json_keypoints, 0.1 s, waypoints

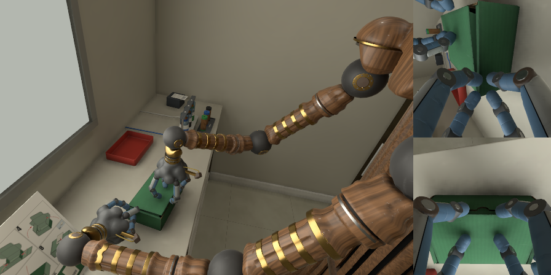R 649 -7 100, 4 0 -100, 70 72 3, 65, tips 0 -42 179, 40 3 178, 0 42 179, -43 1 179. L 751 129 79, 1 -87 -50, -71 34 -61, 25, tips 0 24 179, 18 5 176, -4 -21 177, -23 0 179. Base. Camera 378 618 846, 19 -81 -56, -95 -30 12
{"right": {"points": [643.5, -6.2, 220.0, 619.2, -36.8, 98.9, 678.1, 23.8, 101.3], "thumb": [0.0, -42.0, 178.9], "index": [40.3, 2.8, 178.2], "middle": [0.4, 42.2, 178.7], "ring": [-43.0, 0.6, 179.1]}, "left": {"points": [750.2, 233.3, 138.9, 735.5, 136.8, 65.5, 767.3, 121.5, 93.0], "thumb": [0.0, 23.8, 178.7], "index": [17.9, 5.5, 176.0], "middle": [-3.6, -20.6, 177.5], "ring": [-23.4, 0.3, 178.6]}, "base": [0.0, 0.0, 0.000]}

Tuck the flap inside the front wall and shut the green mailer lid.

{"right": {"points": [652.5, -6.2, 214.0, 617.9, -36.5, 95.4, 676.7, 24.2, 92.8], "thumb": [0.0, -42.0, 179.2], "index": [39.9, 2.1, 178.3], "middle": [0.1, 42.1, 179.2], "ring": [-42.2, 0.1, 179.3]}, "left": {"points": [751.6, 239.5, 147.2, 736.4, 143.2, 74.0, 766.9, 127.9, 100.5], "index": [13.0, 7.7, 173.8], "middle": [-4.4, -19.0, 176.8], "ring": [-23.5, 0.3, 178.5]}, "base": [0.2, 0.7, 0.000]}
